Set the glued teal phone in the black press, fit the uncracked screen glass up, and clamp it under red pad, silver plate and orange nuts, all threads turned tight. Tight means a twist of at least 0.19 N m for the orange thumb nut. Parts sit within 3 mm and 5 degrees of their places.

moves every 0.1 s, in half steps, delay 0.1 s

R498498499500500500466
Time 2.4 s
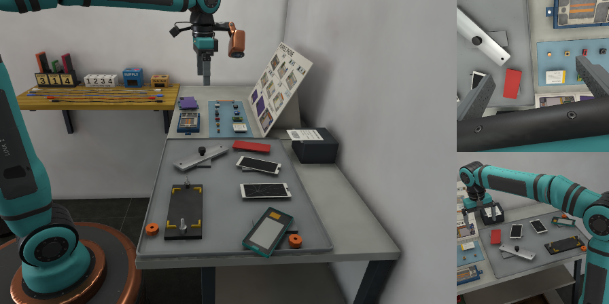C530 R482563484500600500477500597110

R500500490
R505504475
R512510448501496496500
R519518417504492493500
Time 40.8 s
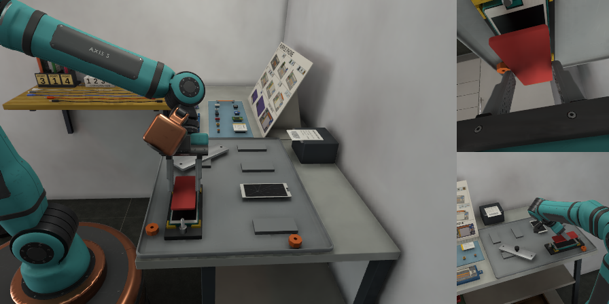C530 R478601384504580440600500507050

hold
R499512502
R500526500
R500538500
R500536500
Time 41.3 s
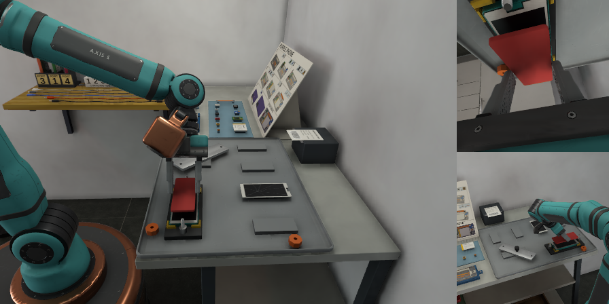C530 R477602384504580440600500507050

R499528502
R499520502
hold
hold
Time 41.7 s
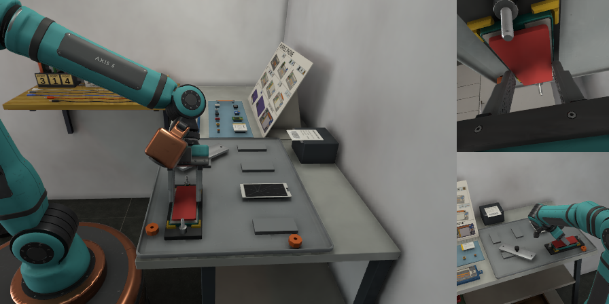C530 R478609384504580440600500507050

hold
R498498499500500500510
hold
hold
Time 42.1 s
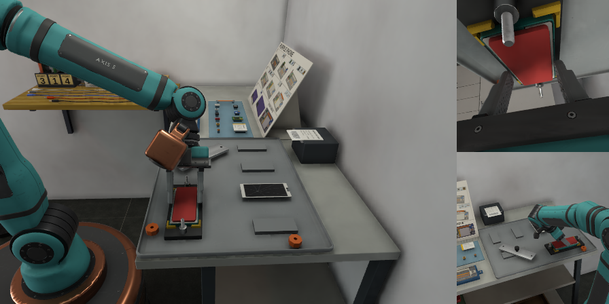C530 R478609384504580440600500507060

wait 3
R498486506
R499472517500498500500
R496456549503490500500
R497450580503480500500
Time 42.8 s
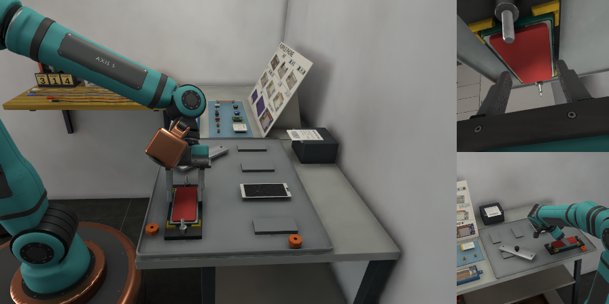C530 R478608385504580440600500507060

R495452610503470500500
R497462624503466500500
R496474631504464501500
R497480632504464501500
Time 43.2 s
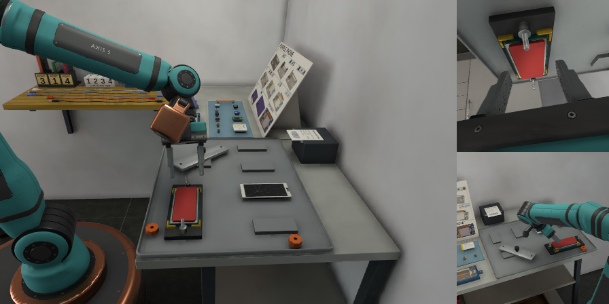C530 R477599402513581442598500522060

R498486635504462501500
R498490635504462501500
R499496636503460503500
R500500632503460503500
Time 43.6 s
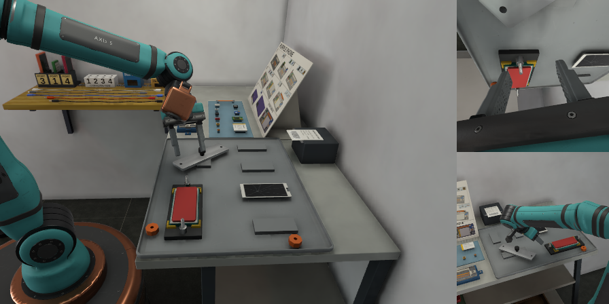C530 R477597425525582448590500543060

R502506618503460503500
R502510595506462502500
R505514563504472501500
R505516538504482501500
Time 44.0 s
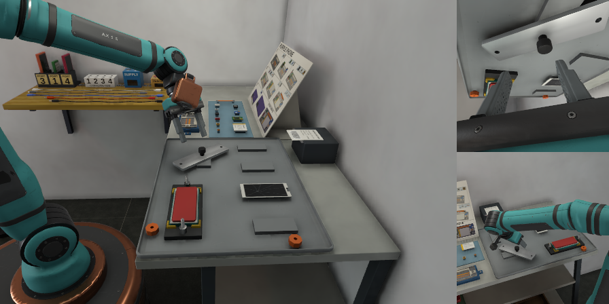C530 R477597444534582455579501561060

R504512517
R502506507503496500500
hold
R498498499
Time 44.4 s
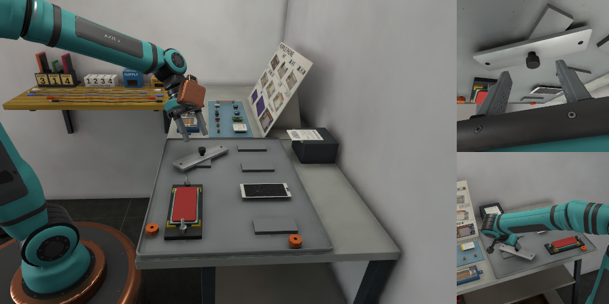C530 R479600451538583460573500569060

R498498499500500500500
R500500497500500500477
R505510491
R510520485
R516534477
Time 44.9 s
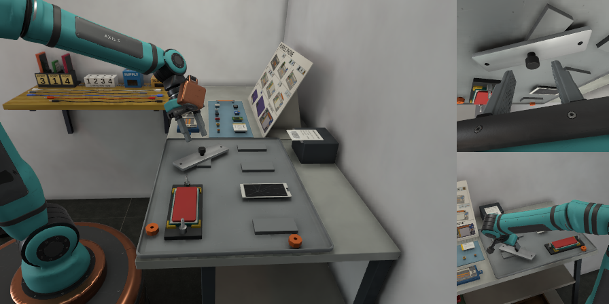C530 R479600451538584460572500569050

R520538475
R519534477
R514524483
R505512491
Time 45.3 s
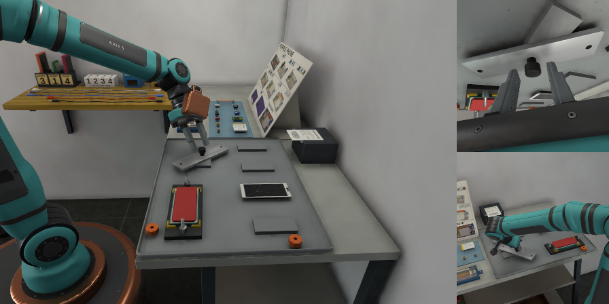C530 R482607447538584461572500569037

R501504496
hold
R498498499
hold
R497498500500500500494
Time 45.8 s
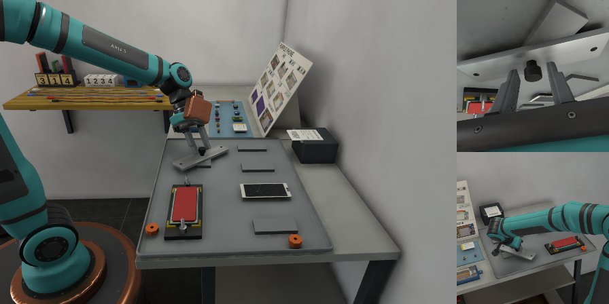C530 R483609446538584460572500569037

hold
R498498499500500500494
hold
R498498499500500500494
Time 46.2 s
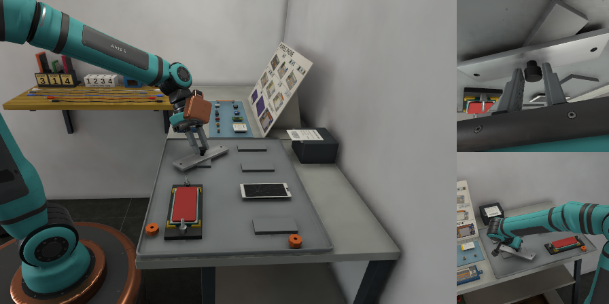C530 R483609446538584460572500569025

hold
R500498500500500500494
hold
R498496499500500500494
R498484496
R497470487500498500500
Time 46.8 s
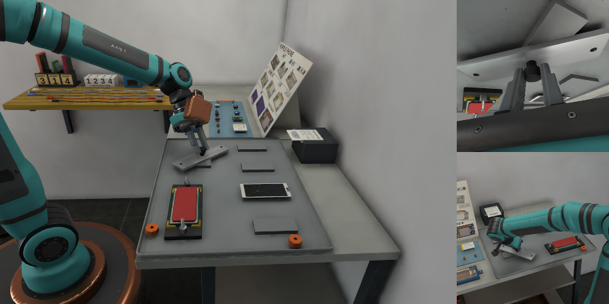C530 R483609446538584460572500569021

R495452465500492500500
R493442440500482500500
R490442417501470498500
R491450407500462497500
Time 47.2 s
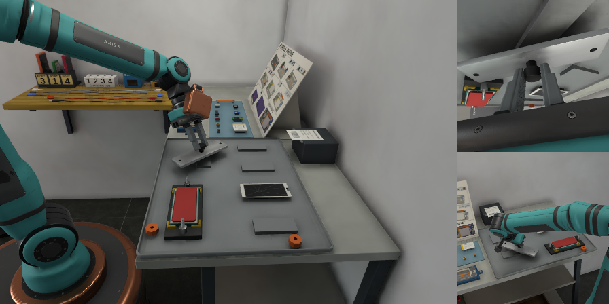C530 R483602441539584462569500572021

R492462400500458497500
R490470396498458499500
R489476393498460499500
R490480396498462499500
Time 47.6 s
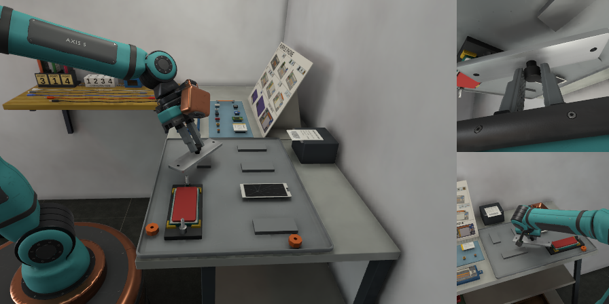C530 R482596427547584472552500585021

R490484401498464499500
R491488410498464499500
R490492414498466499500
R492496418500466500500
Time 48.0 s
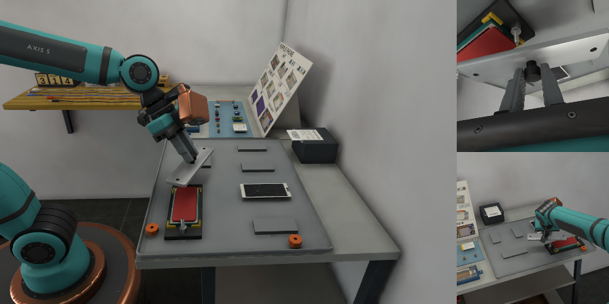C530 R480593407552584485528500596021

R492498421500464500500
R494500428500464500500
R494504435498466499500
R497506451498474499500
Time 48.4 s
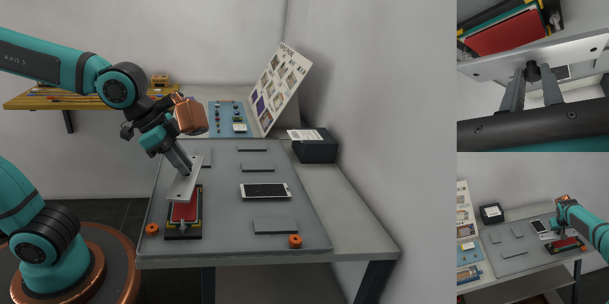C530 R479593393554584497507499600021

R497508466498482499500
R497506482498490499500
hold
hold
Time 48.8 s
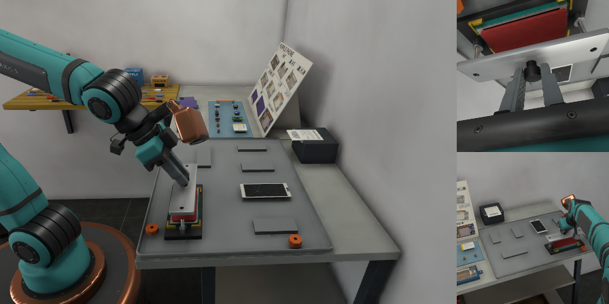C530 R478594386555584503495500600021

hold
R500508500
R500518500
R498524499
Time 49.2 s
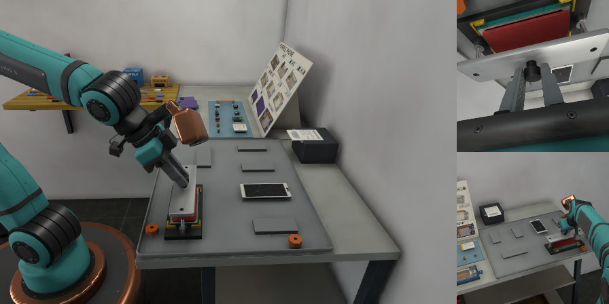C530 R478595386555583503493500600021

R498524499
R498522499
R498522499
R498522499
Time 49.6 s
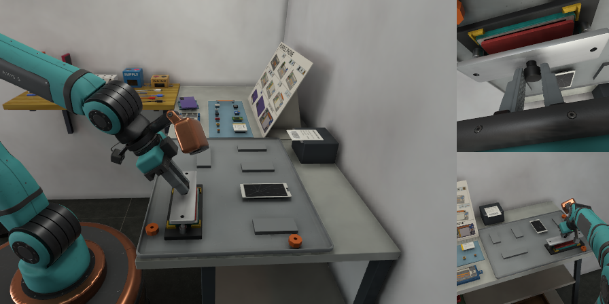C530 R478599386555583503493500600021

R498522499
R497518500
R499512502
hold
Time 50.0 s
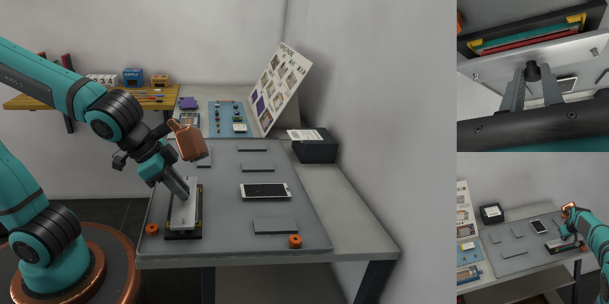C530 R478604386555583503493500600021

hold
R498498499
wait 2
R498498499500500500515
hold
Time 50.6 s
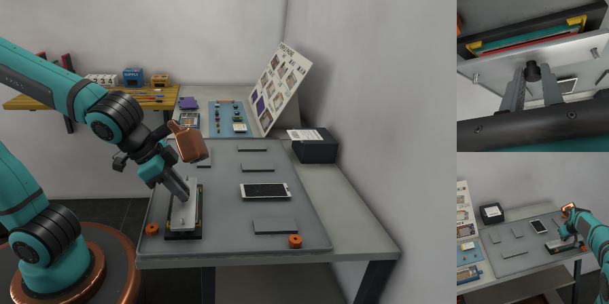C530 R478604386555583504493500600021

hold
hold
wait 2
R498484499
R494468495500502503500
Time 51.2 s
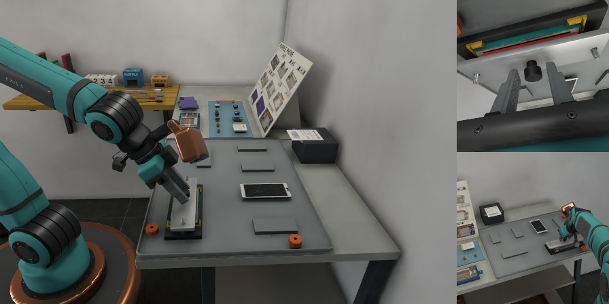C530 R478604386555583504493500600036

R486454483501508511500
R474454471499514523500
R466468459499520533500
R462486455501522537500
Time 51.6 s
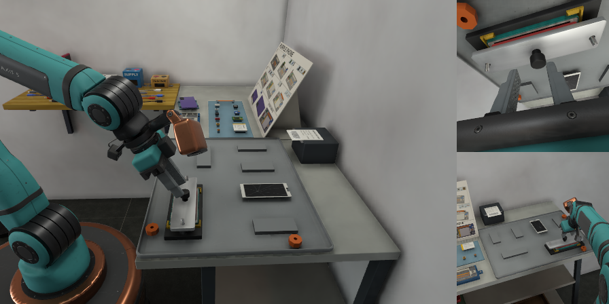C530 R475597383548588501499500600036

R458504453501524540500
R457518452504524539500
R458526453504524539500
R462534455505524541500
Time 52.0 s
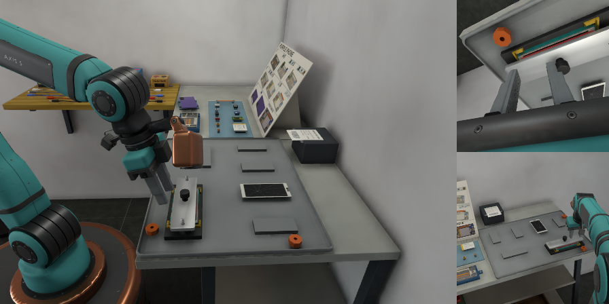C530 R469598376530595497511499599036

R466534462505524538500
R471534469506520534500
R479530478505516525500
R486526486504510517500
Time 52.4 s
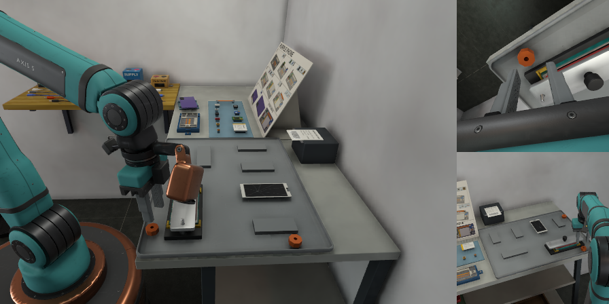C530 R463604368505600499526500596036

R492516494
hold
hold
hold
R500508500
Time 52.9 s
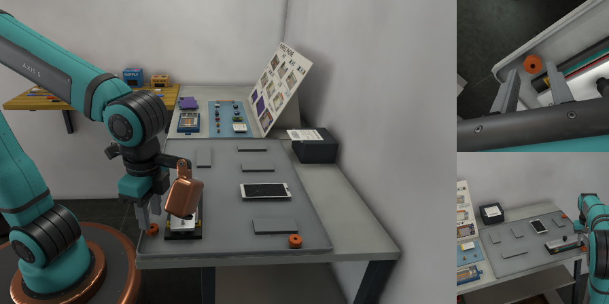C530 R462607367500600500530500596036

R498518499
R498528499
R497530500
R499526502
